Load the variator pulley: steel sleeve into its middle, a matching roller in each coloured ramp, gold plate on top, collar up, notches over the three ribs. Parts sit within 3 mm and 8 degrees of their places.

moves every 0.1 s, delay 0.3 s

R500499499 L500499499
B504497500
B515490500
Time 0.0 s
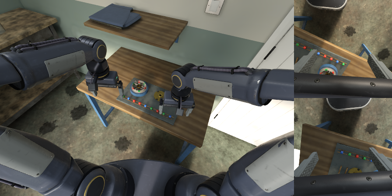C554 R531635325500600500401500511110e569535270 L458619339500600500401500511110e427535271

B528482499
B534477499
B531479499
B520486500
hold
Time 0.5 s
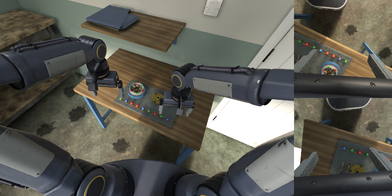C554 R531634325500600500401500511110e568535269 L458619339500600500401500511110e426535270

R497498495
hold
hold
hold
L501500500
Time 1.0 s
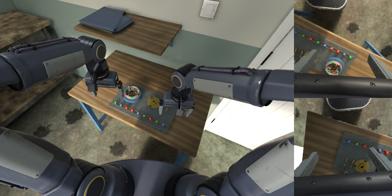C554 R531634324500600500401500511110e570535270 L458618339500600500401500511110e427535271

hold
hold
hold
hold
R505500499 L504501501500500500460
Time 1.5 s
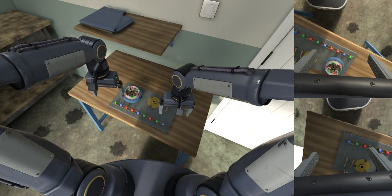C554 R531635325500600500401500511110e569535270 L458619339500600500401500511110e427535271

R512499498 L508504503500501500460
R522499497 L516509508500502500460
R532499496 L523513512500502500460
R543500495 L531518516500503500460
R551500494 L537522519501505500469
R555500493 L540524521501506500500
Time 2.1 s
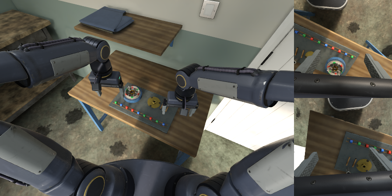C554 R536635324500600500401500511110e572535267 L462621341500600500401500512087e429535275

R557499493 L541525522500506500500
R556499494 L541525522500506500500
R555499494 L540525521501506499500
R555499494 L540526522501506499500
R552500494 L539525521501506500500
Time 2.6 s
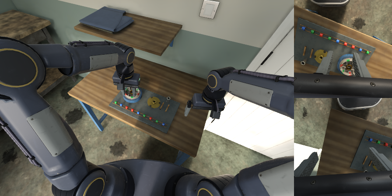C554 R563635321499600500401500511110e579535256 L481633352499600499402500521041e440540294

R546500495 L540527522500506500500
R536499495 L539526521500506499500
R525499496 L538527521501506499500
R515499498 L539527522501506500500
R506499499 L538528521501505500500
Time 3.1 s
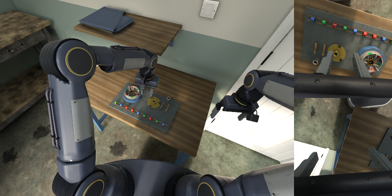C554 R591635319499600500401499511110e581535252 L502647363499600499405499531041e457551312

R501499499 L538530521501505499500
L536530520501505499500
L534530519500505500500
L528528516500504500500
L519523511501503499500
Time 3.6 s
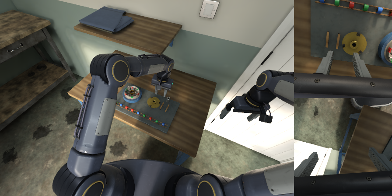C554 R599635318500600500401500511110e582536252 L524663375500600500409500541041e474570324

L511516506
L505510503
L501505501
L499501500
hold
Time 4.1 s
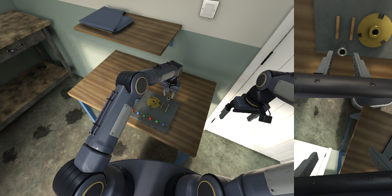C554 R598635317500600500401500511110e581536252 L536676382500600500412500547041e487589328

hold
hold
hold
R498498499 L498498498
hold
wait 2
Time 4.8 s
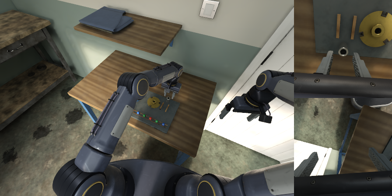C554 R598635318500600500401500511110e581536252 L537678382500600500412500547041e488591328

L499506500
L500513501
L499514501
L499511500500500500472
L499506500
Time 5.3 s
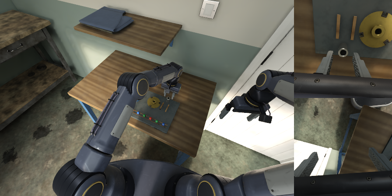C554 R598634318500600500401500511110e581536252 L537679382500600500412500547041e488591329

L499504499
hold
hold
hold
hold
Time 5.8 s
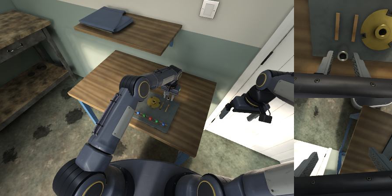C554 R598634318500600500401500511110e581536252 L537684383500600500412500547033e488595329

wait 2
L499494499
L497489499
L490484498
L479481497
L466479497
L456481497
